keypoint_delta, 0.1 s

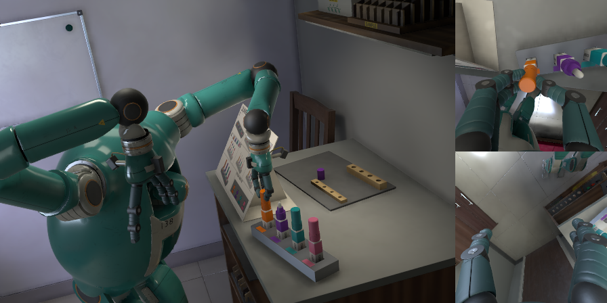R -223 488 920, 0 100 0, 38 0 93, 126, tips 0 -75 146, 12 74 147, -12 74 147. L 12 688 1338, -1 100 7, 28 7 -96, 13, tips 0 13 143, 12 -17 146, -12 -17 145. Base. Camera 832, -5 37 93, 99 14 0

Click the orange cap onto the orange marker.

R501499500500500500500500500 L501496501496499513503501488t500463474i500534481m500533483 B500500500
